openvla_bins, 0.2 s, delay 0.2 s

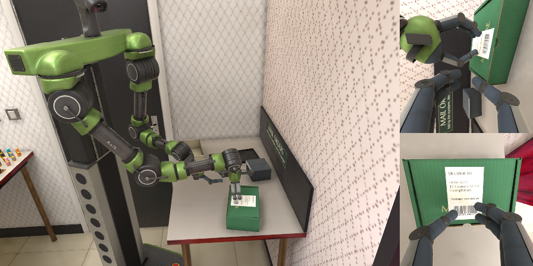R 176 288 1247, 16 92 36, -12 38 -92, 30, tips 0 -24 145, 12 23 146, -12 23 146. L 103 218 1304, 95 31 -7, -24 84 49, 19, tips 0 19 145, 12 -18 146, -12 -18 147. Base. Camera 1797, -6 -89 -45

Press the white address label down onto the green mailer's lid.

129 136 132 128 128 128 62 128 128 128 128 128 128 128 128 128 128 128 128 128 128 128 40 128 128 128 128 128 128 128 128 128 128 128 128
